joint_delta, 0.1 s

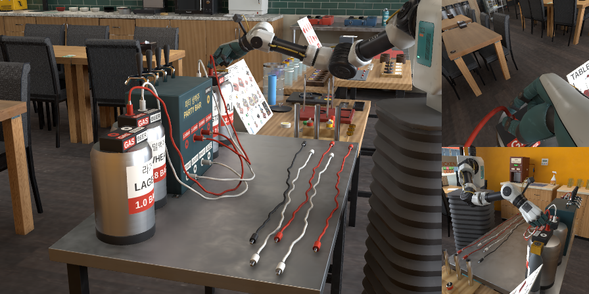R joints 31 54 69 33 -50 75, 572 -675 299, 69 20 -69, 29 -96 2, 0, tips 20 35 124, 21 52 126, 6 45 63, -10 43 56, -22 41 51. Torso joints 360. Base. Camera 726 1386 630, -9 -95 -30, -100 9 0

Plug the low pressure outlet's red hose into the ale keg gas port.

R500502503499494501500t496507498i497494496m500499505r500499503l500500502 B500500500
